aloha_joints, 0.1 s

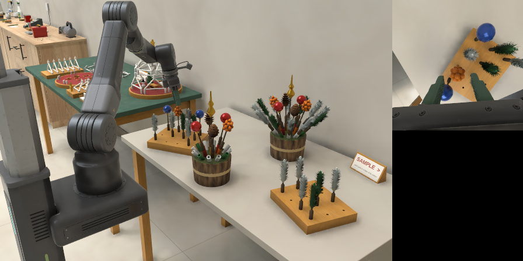R joints -43 51 65 -10 61 70, 588 354 186, 16 -7 -98, -37 -93 0, 49. Torso joints 467. Base. Camera -312 -1103 756, 52 76 -39, 82 -57 -3
[-0.748, 0.887, 1.131, -0.182, 1.057, 1.213, 0.45, 0.467, 0.000, 0.000, 0.000]

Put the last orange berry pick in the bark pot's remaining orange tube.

[-0.748, 0.897, 1.135, -0.184, 1.043, 1.216, 0.45, 0.466, 0.000, 0.000, 0.000]
